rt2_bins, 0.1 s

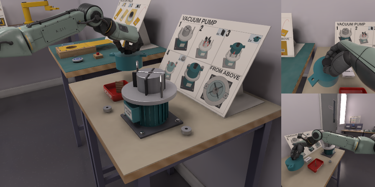R 776 194 147, 25 53 -81, 94 -33 7, 29, tips 18 33 148, 31 83 150, 8 80 150, -14 51 67. Base. Camera 344 -696 405, 43 79 -44, 86 -50 -6

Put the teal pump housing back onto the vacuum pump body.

0 125 117 141 127 131 122 224 128 128 128 128 128 128 128 128 128 128 129 128 128 128 128
